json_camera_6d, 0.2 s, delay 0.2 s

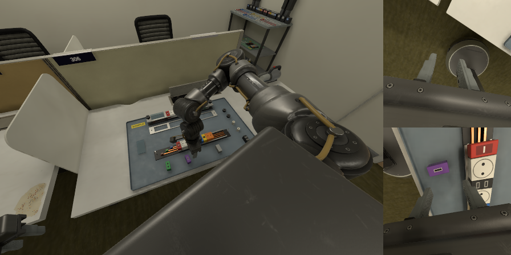R 2 122 675, 0 60 80, -39 -73 56, 60. L -465 314 364, 0 60 80, 81 -47 36, 42. Base. Head -36 53. Camera 687, 0 -60 -80
{"right": {"position": [0.002, 0.122, 0.675], "rotation": [-0.919, 0.316, -0.235, -0.394, -0.732, 0.556], "gripper": 0.060}, "left": {"position": [-0.465, 0.314, 0.364], "rotation": [-0.591, -0.643, 0.487, 0.807, -0.472, 0.357], "gripper": 0.042}, "base": [0.000, 0.000, 0.000], "head": [-0.631, 0.922]}

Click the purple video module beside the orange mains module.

{"right": {"position": [-0.020, 0.150, 0.673], "rotation": [-0.913, 0.323, -0.248, -0.408, -0.729, 0.550], "gripper": 0.060}, "left": {"position": [-0.465, 0.314, 0.364], "rotation": [-0.591, -0.643, 0.487, 0.807, -0.472, 0.356], "gripper": 0.042}, "base": [0.000, 0.000, 0.000], "head": [-0.630, 0.922]}
